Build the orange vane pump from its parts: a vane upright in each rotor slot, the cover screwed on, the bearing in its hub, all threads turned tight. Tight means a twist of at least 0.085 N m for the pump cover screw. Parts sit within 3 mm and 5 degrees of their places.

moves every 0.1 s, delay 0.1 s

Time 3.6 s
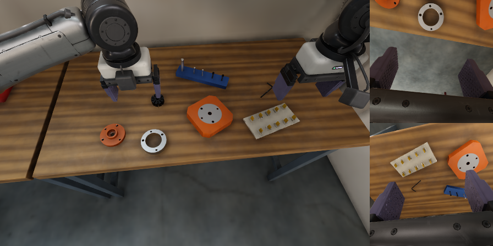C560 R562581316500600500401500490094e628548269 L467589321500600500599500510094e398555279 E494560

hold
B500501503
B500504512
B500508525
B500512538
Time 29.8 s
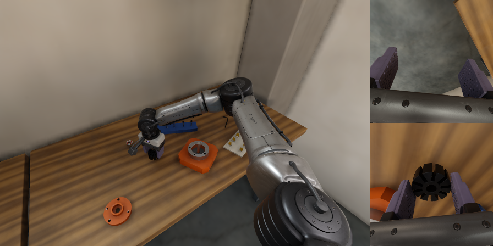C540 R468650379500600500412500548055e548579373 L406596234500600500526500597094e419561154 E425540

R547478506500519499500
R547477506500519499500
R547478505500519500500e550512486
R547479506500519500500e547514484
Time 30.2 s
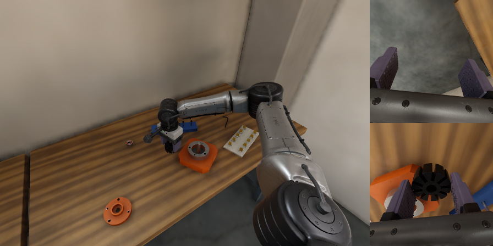C540 R487641381500600500428500569055e570582369 L406596234500600500526500597094e419561154 E425540

R546482506500519500500e544515482
R546486506500519500500e541515480
R542491505500517500500
R531500503499513499500
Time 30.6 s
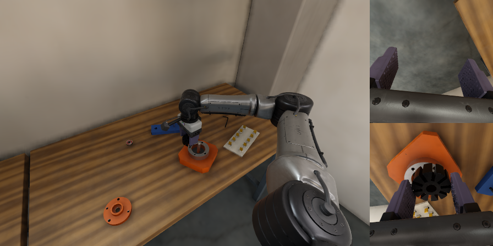C540 R506635383499600500449499586055e587588361 L406595234500600500526500597094e419561154 E425540

R518507502500507499500
R506507502500503500500
hold
hold
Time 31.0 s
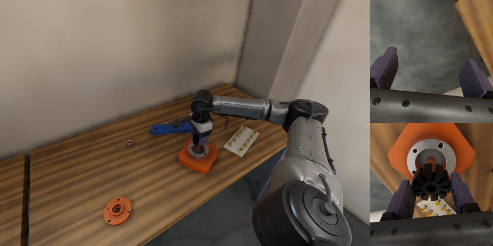C540 R513637384500600500457500591055e591589359 L406596234500600500526500597094e419561154 E425540

hold
R500500500
R500502500500499500500
R500505500
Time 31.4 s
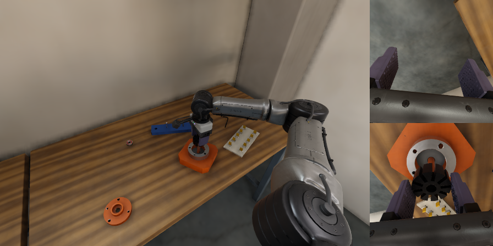C540 R513638384500600500457500590055e591589359 L406596234500600500526500597094e419561154 E425540

R500508500
R500514500
R500519500e500503500
R500521501
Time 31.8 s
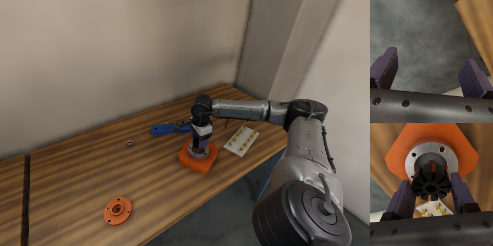C540 R513643384500600500457500590055e590589359 L406595234500600500526500597094e419561154 E425540

R500521501
R501518500
R500514500
R500507500
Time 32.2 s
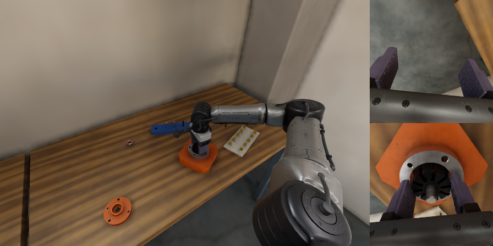C540 R513651384500600500457500590055e589588359 L406595234500600500526500597094e419561154 E425540

hold
hold
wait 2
R500500500500500500510
R500500500500500500507
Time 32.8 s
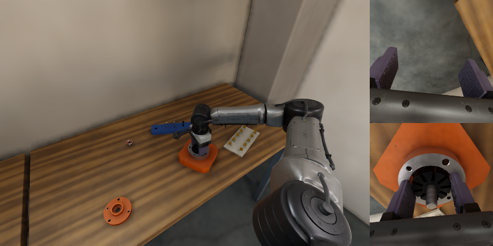C540 R513652384500600500457500590055e589588359 L406595234500600500526500597094e419561154 E425540

hold
hold
hold
hold
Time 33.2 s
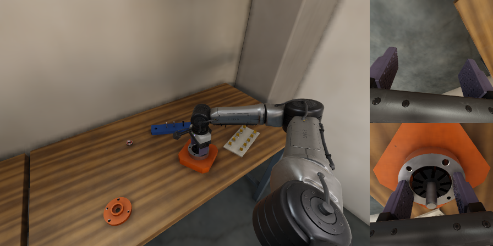C540 R513652384500600500457500590062e589588359 L406595234500600500526500597094e419561154 E425540

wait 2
R500493501
R501487501500501500500
R509486501500506500500e508504494
R518490503500512500500e515508489
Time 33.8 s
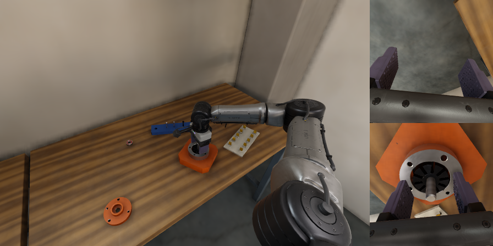C540 R514648384500600500460500591062e591589358 L406595234500600500526500597094e419561154 E425540

R529497504500519500500e522507484
R537502506500524500460e526507480
R540505507500526500460e527506478
R540506507500526500460e525508477
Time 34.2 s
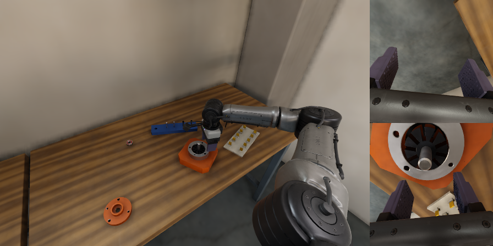C540 R528648386500600500490500599059e601592351 L406595234500600500526500597094e419561154 E425540

R540507506500526499460e524506477
R541508506500527499466e522507477
R540508507500526500500e521506477
R540508507500526500500e518507478
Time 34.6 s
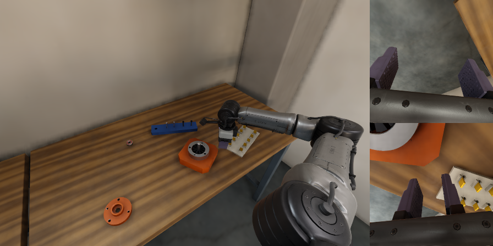C540 R545651389500600500527500596023e610595341 L406595234500600500526500597094e419561154 E425540

R540508506500526500500e517506478
R539508506500526500500e515506479
R532507505500521500500e511504484
R523505504500515499500e507503489
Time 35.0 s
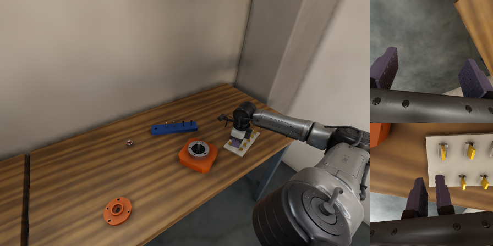C540 R560654391500600500559501581016e616597333 L406595234500600500526500597094e419561154 E425540

R512502502500508499500
hold
hold
R500500500501500500500
hold
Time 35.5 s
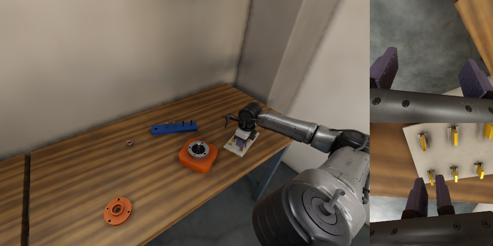C540 R563655392500600500564500576016e617598331 L406596234500600500526500597094e419561154 E425540

hold
R499507500
R499513501
R499514500
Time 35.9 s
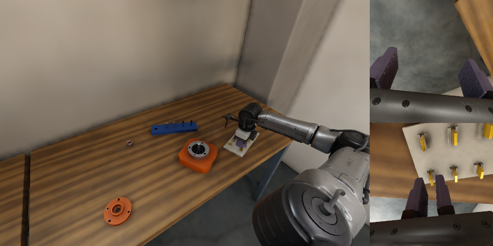C540 R563657392500600500565500576016e617598332 L406596234500600500526500597094e419561154 E425540

R500511500
R500506500
hold
R500500500
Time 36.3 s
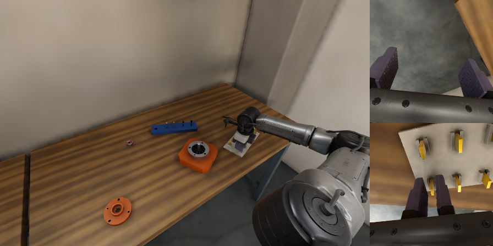C540 R563660392500600500565500576016e616599332 L406596234500600500526500597094e419561154 E425540

R500500500500501500484
hold
hold
hold
hold
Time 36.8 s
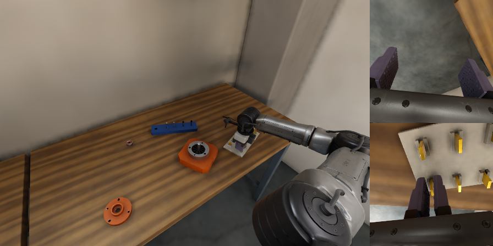C540 R563660392500600500565500576004e616599332 L406596234500600500526500597094e419561154 E425540

hold
hold
hold
R500492500
R499483500500499500500e501497500
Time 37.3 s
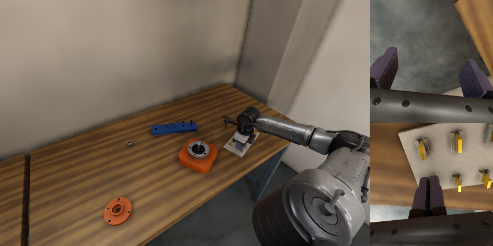C540 R563659392500600500565500576003e616599332 L406596234500600500526500597094e419561154 E425540

R491478498499495500500e499496503
R479478496499491500500
R467479495500487500500
R459480495500483500500e486492521
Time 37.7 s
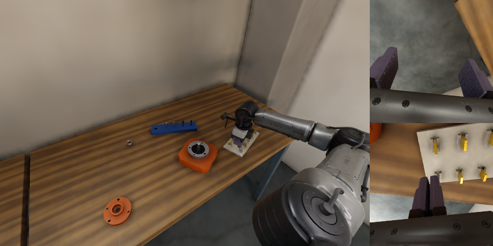C540 R555650391500600500556500583003e615596335 L406596234500600500526500597094e419561154 E425540

R455482493500482500500e482496523
R454482493500481500500e479495525
R455482493500481501500e477494525
R456483493499481500500e477491525
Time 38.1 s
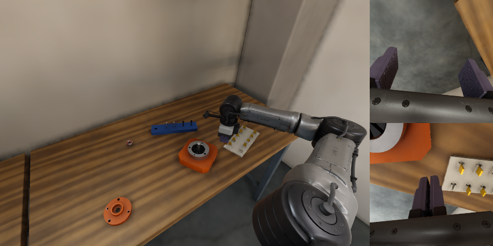C540 R537643388500600500532500595003e607593345 L406595234500600500526500597094e419561154 E425540

R455483493499482500500e473492526
R455484493500482500500e472491525
R454487493500481501500e470492524
R456491493500481500500e469491523
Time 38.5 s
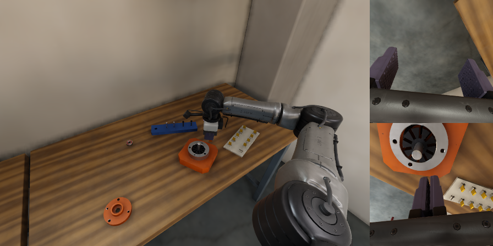C540 R519636385500600500506500600003e595590356 L406595234500600500526500597094e419561154 E425540

R462497494500484500500e472493519
R471504495500488500500
R483512497500493500500
R493516499
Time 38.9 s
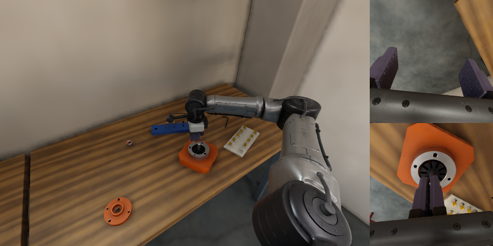C540 R506637383500600500488500599003e585587362 L406595234500600500526500597094e419561154 E425540

R499511500
R500504500500500501500
hold
hold
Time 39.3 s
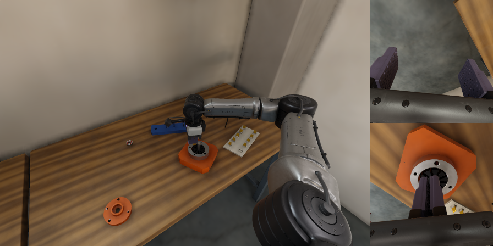C540 R506640383500600500487500599003e584587362 L406596234500600500526500597094e419561154 E425540

R500506500500499500500
R499513499
R500516499
R500515500
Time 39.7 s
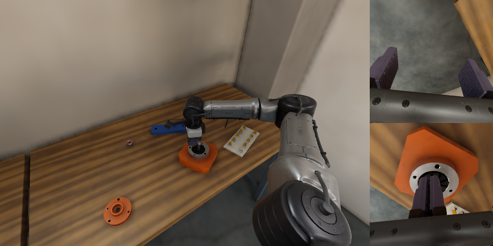C540 R505645383500600500487500599003e584586363 L406596234500600500526500597094e419561154 E425540

R501512500
R500510500
R500512500
R500514500e497503501
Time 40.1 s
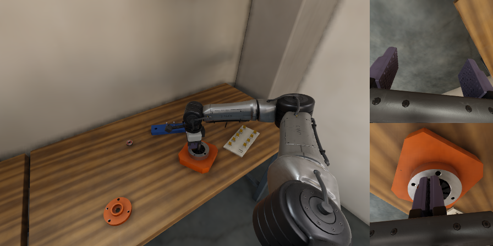C540 R506650383500600500487500599003e583586363 L406596234500600500526500597094e419561154 E425540

R500509500
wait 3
R500500500
R500500500500500500510
hold
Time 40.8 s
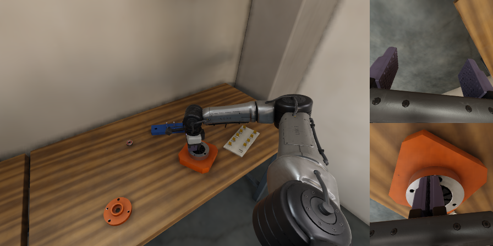C540 R506652383500600500487500599003e583587363 L406596234500600500526500597094e419561154 E425540

hold
hold
hold
hold
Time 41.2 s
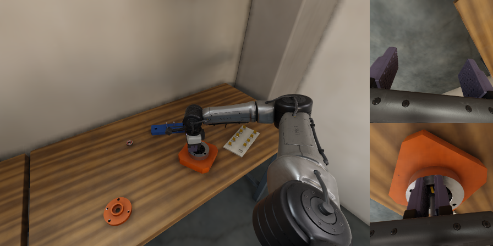C540 R506652383500600500487500599013e583587363 L406596234500600500526500597094e419561154 E425540

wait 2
R500488500
R500475500500500500503
R503470502500502500500
R509475504500505500500
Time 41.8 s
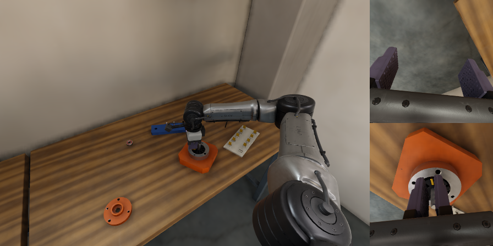C540 R506644383500600500488500599015e584586362 L406596234500600500526500597094e419561154 E425540

R521484508500511500500e516508490
R531493512500516500500
R538500515500519500500
R539504516500520499500
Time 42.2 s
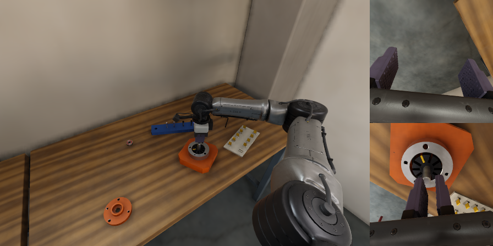C540 R517640387499600500508500600016e593589357 L406595234500600500526500597094e419561154 E425540

R539509516500520499500e522507483
R538513517500521500500e519508484
R539517516500521500500e519508483
R539519516500520500500e517507484
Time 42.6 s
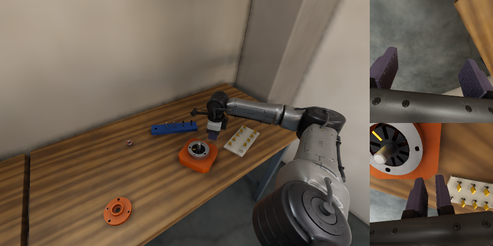C540 R533645394500600500537500593016e602592350 L406595234500600500526500597094e419561154 E425540

R538521516500520500500e515507485
R537521515500520500500e513505487
R532517513500517500500e510505489
R525513510500512500500e507505492
